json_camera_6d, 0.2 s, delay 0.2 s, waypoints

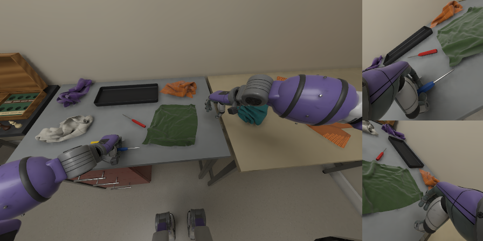R 146 -38 551, 0 57 82, -57 -68 47, 34, tips 15 22 124, 24 72 126, 6 71 125, -10 40 66. L -277 137 550, 0 58 82, 11 81 -57, 4, tips 17 -33 106, 18 -60 107, 6 -44 65, -10 -42 58. Base. Head -5 55. Camera 1342, 0 -57 -82
{"right": {"position": [0.146, -0.038, 0.551], "rotation": [-0.822, 0.466, -0.326, -0.569, -0.675, 0.469], "gripper": 0.034, "thumb": [0.015, 0.022, 0.124], "index": [0.024, 0.072, 0.126], "middle": [0.006, 0.071, 0.125], "ring": [-0.010, 0.040, 0.066]}, "left": {"position": [-0.277, 0.137, 0.550], "rotation": [0.994, -0.093, 0.063, 0.112, 0.812, -0.573], "gripper": 0.004, "thumb": [0.017, -0.033, 0.106], "index": [0.018, -0.060, 0.107], "middle": [0.006, -0.044, 0.065], "ring": [-0.010, -0.042, 0.058]}, "base": [0.000, 0.000, 0.000], "head": [-0.086, 0.958]}

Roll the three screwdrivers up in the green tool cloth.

{"right": {"position": [0.147, -0.037, 0.553], "rotation": [-0.818, 0.471, -0.331, -0.576, -0.670, 0.469], "gripper": 0.035, "thumb": [0.015, 0.021, 0.125], "index": [0.024, 0.072, 0.125], "middle": [0.006, 0.071, 0.125], "ring": [-0.010, 0.040, 0.065]}, "left": {"position": [-0.247, 0.109, 0.545], "rotation": [0.994, -0.093, 0.062, 0.112, 0.812, -0.573], "gripper": 0.000, "thumb": [0.018, -0.035, 0.105], "index": [0.018, -0.056, 0.106], "middle": [0.006, -0.044, 0.066], "ring": [-0.010, -0.042, 0.058]}, "base": [0.000, 0.000, 0.000], "head": [-0.086, 0.958]}
